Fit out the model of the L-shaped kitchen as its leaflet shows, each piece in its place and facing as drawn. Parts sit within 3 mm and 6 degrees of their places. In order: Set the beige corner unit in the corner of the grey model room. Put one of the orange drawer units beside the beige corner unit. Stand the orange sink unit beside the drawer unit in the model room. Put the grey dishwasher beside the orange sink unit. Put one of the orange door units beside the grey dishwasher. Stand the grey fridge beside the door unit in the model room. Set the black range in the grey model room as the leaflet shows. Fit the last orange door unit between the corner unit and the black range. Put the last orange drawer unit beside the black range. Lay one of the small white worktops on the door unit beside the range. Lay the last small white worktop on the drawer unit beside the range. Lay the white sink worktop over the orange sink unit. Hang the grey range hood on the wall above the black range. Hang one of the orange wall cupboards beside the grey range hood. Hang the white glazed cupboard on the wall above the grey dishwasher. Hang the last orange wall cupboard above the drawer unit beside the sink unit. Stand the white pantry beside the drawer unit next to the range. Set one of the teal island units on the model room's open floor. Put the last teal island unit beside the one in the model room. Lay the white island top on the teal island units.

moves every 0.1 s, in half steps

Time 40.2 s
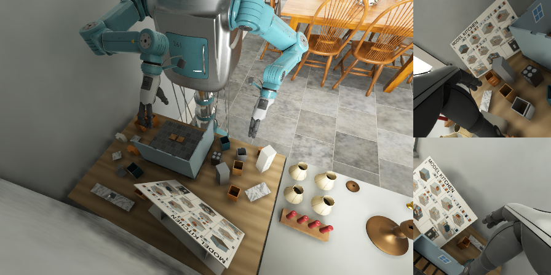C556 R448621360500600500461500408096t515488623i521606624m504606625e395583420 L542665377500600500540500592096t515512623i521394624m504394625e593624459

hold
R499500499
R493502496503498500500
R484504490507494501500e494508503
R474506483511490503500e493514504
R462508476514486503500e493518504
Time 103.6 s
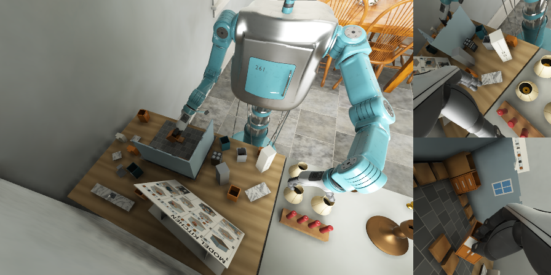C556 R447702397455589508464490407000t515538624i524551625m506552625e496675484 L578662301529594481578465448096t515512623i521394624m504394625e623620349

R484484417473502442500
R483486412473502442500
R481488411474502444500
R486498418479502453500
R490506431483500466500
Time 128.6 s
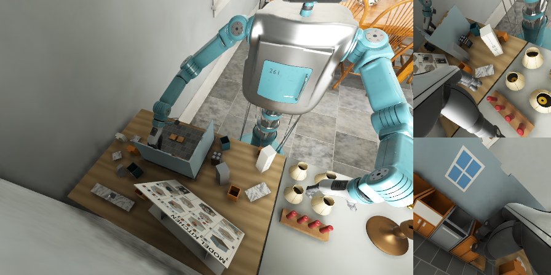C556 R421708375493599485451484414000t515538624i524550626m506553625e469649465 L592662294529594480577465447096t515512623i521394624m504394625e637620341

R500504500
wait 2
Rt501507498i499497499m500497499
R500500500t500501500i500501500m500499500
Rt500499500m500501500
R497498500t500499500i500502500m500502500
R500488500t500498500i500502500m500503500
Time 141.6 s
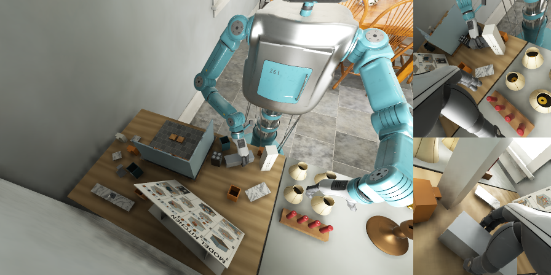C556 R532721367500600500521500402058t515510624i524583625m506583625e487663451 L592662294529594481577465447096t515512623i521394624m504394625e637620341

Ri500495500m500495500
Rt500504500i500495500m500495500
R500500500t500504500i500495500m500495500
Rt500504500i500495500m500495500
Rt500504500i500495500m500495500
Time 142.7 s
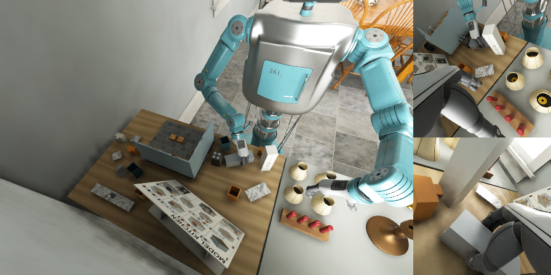C556 R532722367500600500521500402043t515517624i524575625m506575625e487664451 L592662294529594481577465447096t515512623i521394624m504394625e637620341

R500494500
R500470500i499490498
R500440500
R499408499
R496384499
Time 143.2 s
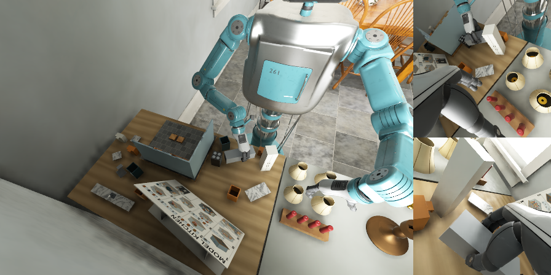C556 R532707367500600500521500402043t515516624i523574626m506574626e484661450 L592662294529594481577465447096t515512623i521394624m504394625e637620341

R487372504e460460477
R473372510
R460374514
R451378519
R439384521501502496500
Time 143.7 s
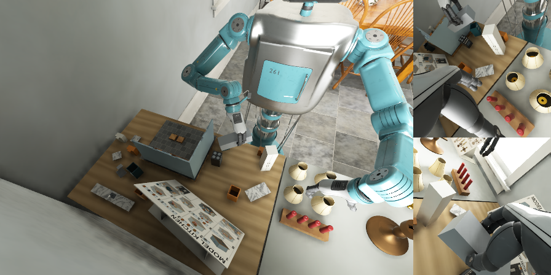C556 R523674371501600499521499402043t515516624i523574626m506574626e472649447 L592662294529594481577465447096t515512623i521394624m504394625e637620341

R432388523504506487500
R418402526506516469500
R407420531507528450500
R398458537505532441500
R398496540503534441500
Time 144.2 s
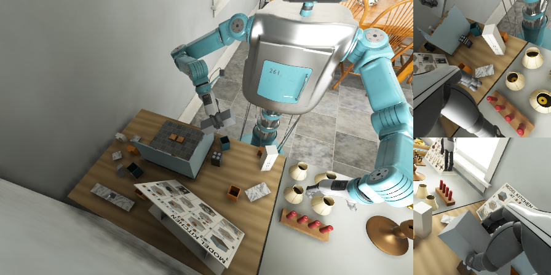C556 R501655379538593500500500400043t515516624i523574626m506574626e460633466 L592662294529594481577465447096t515512623i521394624m504394625e637620341

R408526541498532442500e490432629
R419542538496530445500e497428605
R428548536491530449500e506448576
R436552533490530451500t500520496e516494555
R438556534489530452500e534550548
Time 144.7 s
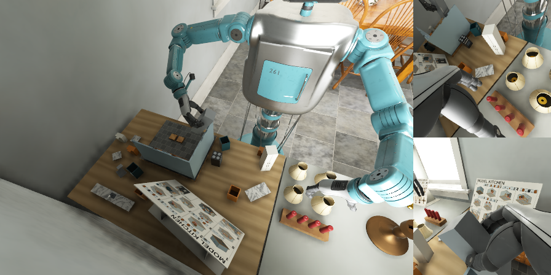C556 R482665388574564478472499404043t514516624i523574626m506574626e461621491 L592662294529594481577465447096t515512623i521394624m504394625e637620341

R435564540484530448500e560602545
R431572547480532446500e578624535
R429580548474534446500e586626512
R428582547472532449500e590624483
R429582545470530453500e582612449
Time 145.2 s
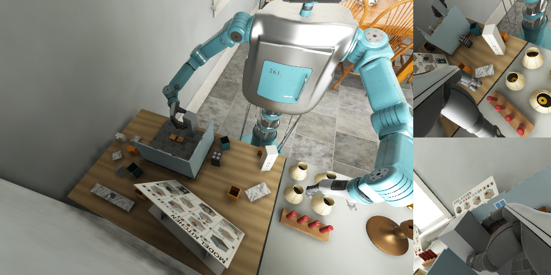C556 R462683399582516445444499417043t514516624i523574625m506574626e480651496 L592662294529594480577465447096t515512623i521394624m504394625e637620341

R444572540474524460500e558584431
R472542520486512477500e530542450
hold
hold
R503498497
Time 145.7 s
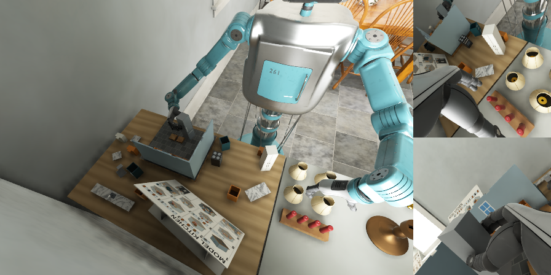C556 R456690403578500437437500422043t514516624i523574625m506574626e488662487 L592662294529594480577465447096t515512623i521394624m504394625e637620341

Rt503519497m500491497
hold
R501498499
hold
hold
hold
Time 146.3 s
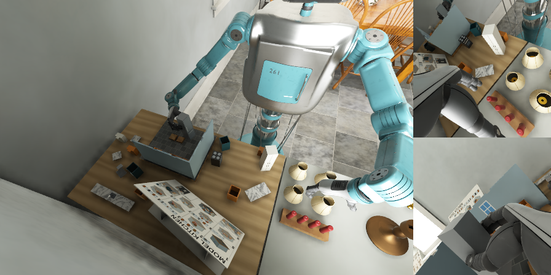C556 R457690403578500437437500422043t515516624i523574625m506574625e488662487 L592662294529594481577465447096t515512623i521394624m504394625e637620341

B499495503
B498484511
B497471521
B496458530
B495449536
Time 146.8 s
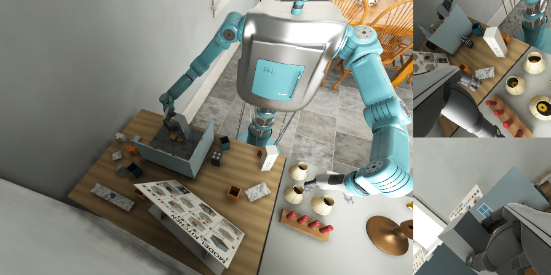C556 R450690401582500442442500418043t515516624i523574625m506574625e476662487 L591662300530594482580465452096t515512623i521394624m504394625e633620350

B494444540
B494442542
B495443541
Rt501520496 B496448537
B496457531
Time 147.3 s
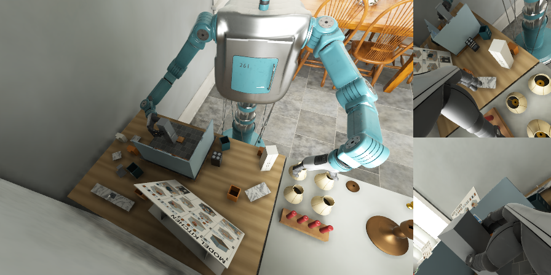C556 R430690395590500456456500410043t515516624i523574625m506574625e443662483 L586662317533594487587465465096t515512623i521394624m504394625e620620373

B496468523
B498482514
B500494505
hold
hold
